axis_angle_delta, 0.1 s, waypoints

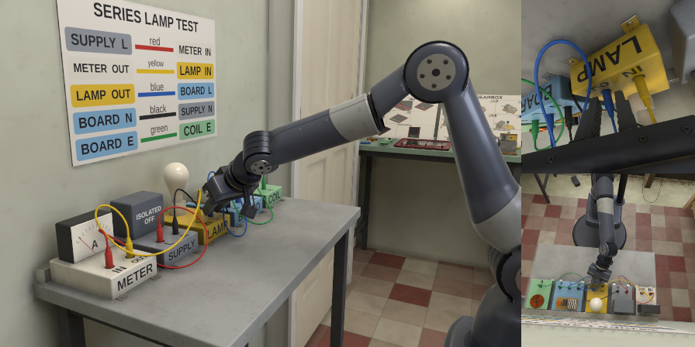R 687 28 61, 69 -25 -68, 33 94 -1, 22. Base. Camera 156 805 356, 45 -86 -22, -89 -46 0

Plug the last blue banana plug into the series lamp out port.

position: -1.4 0.4 2.0
base: 0.0 0.0 0.0
